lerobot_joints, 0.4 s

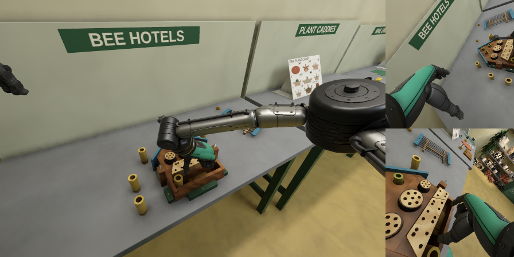R joints 101 16 -110 93 73 -101 143, 488 -66 95, 0 1 -100, 40 -92 -1, 59, tips 15 -4 124, 15 98 125, 6 43 74, -10 40 66, -21 39 59. L joints 107 85 -61 117 94 -91 24, 410 331 396, 0 0 -100, -99 16 0, 96, tips 15 12 123, 21 -106 124, 4 -106 125, -13 -107 122, -28 -104 102. Torso joints 272. Base. Head -5 31. Camera 132 -8 522, 80 -8 -59, -9 -100 1
{"right_j1.pos": 101.5, "right_j2.pos": 15.6, "right_j3.pos": -109.9, "right_j4.pos": 92.9, "right_j5.pos": 73.0, "right_j6.pos": -100.9, "right_j7.pos": 143.5, "right_grip.pos": 61, "right_thumb_x.pos": 15.4, "right_thumb_y.pos": -3.6, "right_thumb_z.pos": 124.0, "right_index_x.pos": 14.7, "right_index_y.pos": 97.6, "right_index_z.pos": 125.1, "right_middle_x.pos": 5.9, "right_middle_y.pos": 43.2, "right_middle_z.pos": 74.3, "right_ring_x.pos": -10.2, "right_ring_y.pos": 40.2, "right_ring_z.pos": 66.0, "right_little_x.pos": -21.3, "right_little_y.pos": 39.4, "right_little_z.pos": 59.1, "left_j1.pos": 106.8, "left_j2.pos": 84.6, "left_j3.pos": -61.2, "left_j4.pos": 116.9, "left_j5.pos": 94.3, "left_j6.pos": -91.1, "left_j7.pos": 24.5, "left_grip.pos": 100, "left_thumb_x.pos": 15.1, "left_thumb_y.pos": 12.0, "left_thumb_z.pos": 123.1, "left_index_x.pos": 21.1, "left_index_y.pos": -105.7, "left_index_z.pos": 124.2, "left_middle_x.pos": 4.0, "left_middle_y.pos": -106.2, "left_middle_z.pos": 125.3, "left_ring_x.pos": -12.5, "left_ring_y.pos": -106.9, "left_ring_z.pos": 121.5, "left_little_x.pos": -28.1, "left_little_y.pos": -104.4, "left_little_z.pos": 102.2, "t1.pos": 272.3, "forward.pos": 0.0, "left.pos": 0.0, "turn_left.pos": 0.0, "pan.pos": -5.1, "tilt.pos": 30.7}

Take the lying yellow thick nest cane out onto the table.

{"right_j1.pos": 98.8, "right_j2.pos": 14.5, "right_j3.pos": -111.3, "right_j4.pos": 91.0, "right_j5.pos": 70.9, "right_j6.pos": -99.4, "right_j7.pos": 144.0, "right_grip.pos": 62, "right_thumb_x.pos": 15.3, "right_thumb_y.pos": -3.6, "right_thumb_z.pos": 124.0, "right_index_x.pos": 14.7, "right_index_y.pos": 97.5, "right_index_z.pos": 125.1, "right_middle_x.pos": 5.9, "right_middle_y.pos": 43.2, "right_middle_z.pos": 74.2, "right_ring_x.pos": -10.3, "right_ring_y.pos": 40.2, "right_ring_z.pos": 66.0, "right_little_x.pos": -21.0, "right_little_y.pos": 39.5, "right_little_z.pos": 59.2, "left_j1.pos": 106.8, "left_j2.pos": 84.6, "left_j3.pos": -61.2, "left_j4.pos": 116.9, "left_j5.pos": 94.3, "left_j6.pos": -91.1, "left_j7.pos": 24.5, "left_grip.pos": 100, "left_thumb_x.pos": 15.1, "left_thumb_y.pos": 12.0, "left_thumb_z.pos": 123.1, "left_index_x.pos": 21.1, "left_index_y.pos": -105.7, "left_index_z.pos": 124.2, "left_middle_x.pos": 4.0, "left_middle_y.pos": -106.2, "left_middle_z.pos": 125.3, "left_ring_x.pos": -12.5, "left_ring_y.pos": -106.9, "left_ring_z.pos": 121.5, "left_little_x.pos": -28.1, "left_little_y.pos": -104.4, "left_little_z.pos": 102.2, "t1.pos": 272.3, "forward.pos": 0.0, "left.pos": -0.1, "turn_left.pos": 0.0, "pan.pos": -5.1, "tilt.pos": 30.7}
